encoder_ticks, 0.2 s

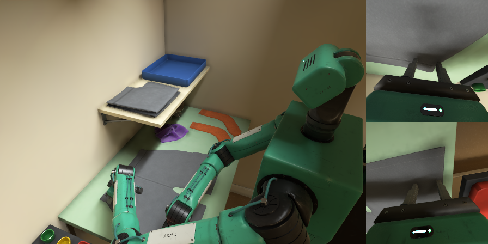R joints 48 -7 -89 88 38 -93 84, 393 196 24, 17 2 -99, -16 99 0, 50. L joints 56 23 -74 71 39 -68 61, 745 160 24, 41 7 -91, -17 99 0, 50. Torso joints 724. Base. Camera 94 613 953, 43 -71 -56, -85 -53 2
2591,1967,1030,3051,2478,989,3001,50,2689,2314,1209,2852,2488,1276,2738,50,724,0,0,2048

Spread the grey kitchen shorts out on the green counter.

2586,1967,1026,3043,2473,997,2999,50,2683,2310,1208,2843,2484,1285,2737,50,724,0,0,2048
